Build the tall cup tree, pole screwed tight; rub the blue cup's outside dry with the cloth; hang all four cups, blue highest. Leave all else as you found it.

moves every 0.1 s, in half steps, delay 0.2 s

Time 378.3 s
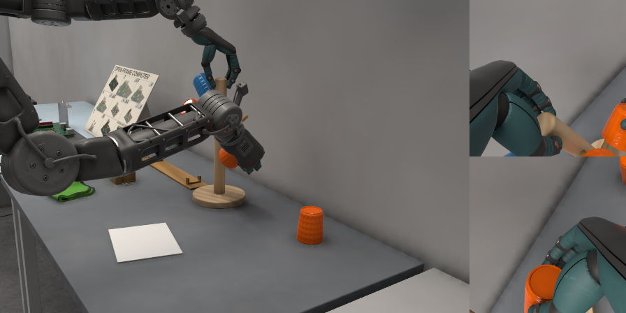C516 R505574533481531593574567493043t515515624i521572626m504574625r487567621e424555433 L491538554501600500404501472022t515471624i521433625m504434624r488438622e382493579

hold
hold
hold
hold
Rt500518497i500490498m500494499r501498500
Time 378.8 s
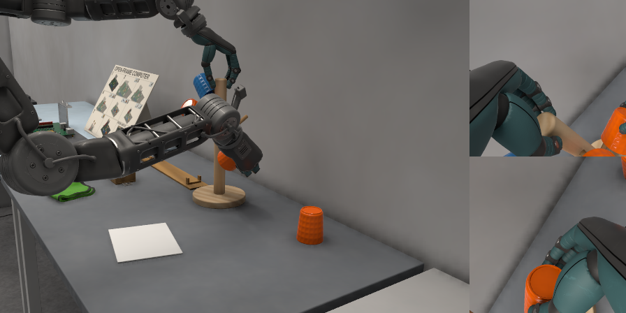C516 R504575534481531593574567493043t515515624i521572626m504574625r487567621e424555433 L491539554501600500404501472022t515471624i521433625m504434624r488438622e381493579

Rt500506500i500497500m500498500r500499500
Rt500499500i500501500m500501500r500501500
Rt500497500i500503500m500503500r500503500
Rt500496500i500505500m500505500r500505500
Rt500485499i500520499m500517499r500519500
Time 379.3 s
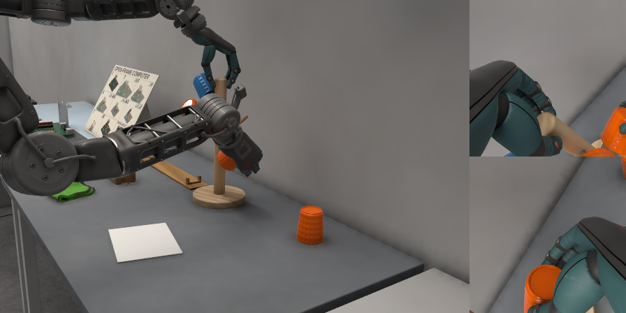C516 R504575534481531593574567493047t515513625i521573626m504575626r487568621e424555433 L491539554501600500404501472022t515471624i521433625m504434624r488438622e381493579

Rt500485500i500521500m500518500r500520501
Rt500490500i500515500r500518500 Lt503484496
Ri500504500m500505500r500511499
Rr500506499
